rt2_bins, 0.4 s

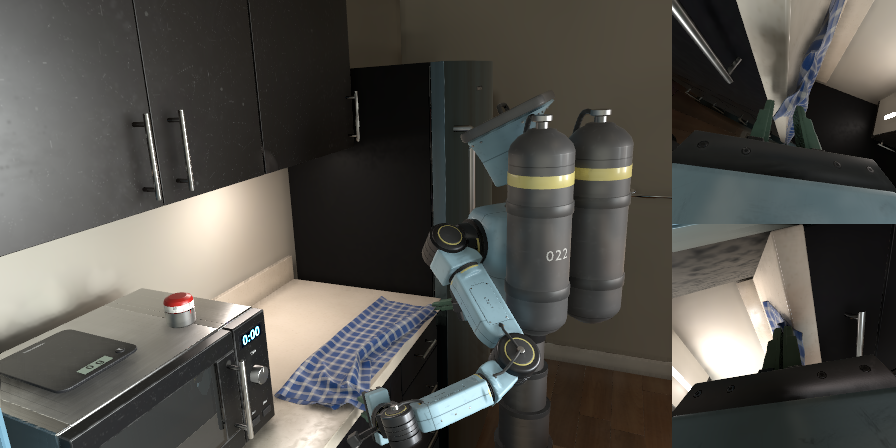R 346 96 929, 72 63 -30, -23 -19 -95, 2. L -78 511 918, 94 6 -35, 34 8 94, 28. Camera -1141 861 1678, 93 -27 -26, -30 -95 -7

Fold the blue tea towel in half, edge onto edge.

0 128 128 128 128 128 128 255 106 127 142 129 129 128 185
